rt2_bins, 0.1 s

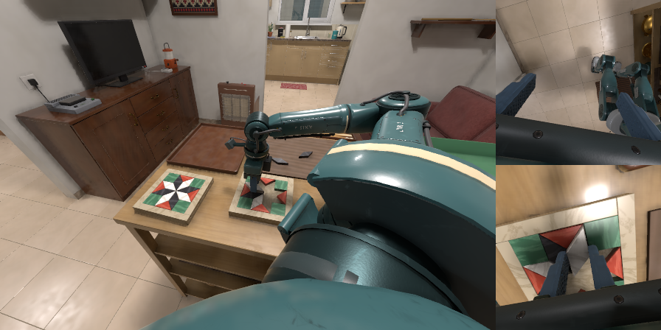R 327 -392 43, 0 1 -100, 45 -89 0, 28. L 262 402 379, 0 0 -100, 0 -100 0, 110. Base. Head -50 40. Camera 84 -65 468, 49 -59 -64, -77 -64 0

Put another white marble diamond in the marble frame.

0 128 129 126 128 128 128 209 128 128 128 128 128 128 0 128 128 128 128 128
